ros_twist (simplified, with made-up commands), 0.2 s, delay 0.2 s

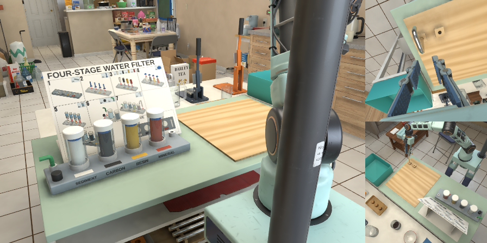R 397 -468 187, 32 -2 -95, 6 100 0, 33. Base. Camera -299 415 483, 81 -43 -39, -47 -88 -2

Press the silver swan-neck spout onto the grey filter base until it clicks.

twist: {linear: {x: 0.000, y: 0.000, z: 0.000}, angular: {x: 0.00, y: 0.00, z: 0.00}}
gripper: {position: 0.033}
cmd_vel: {linear: {x: 0.000, y: 0.000}, angular: {z: 0.00}}
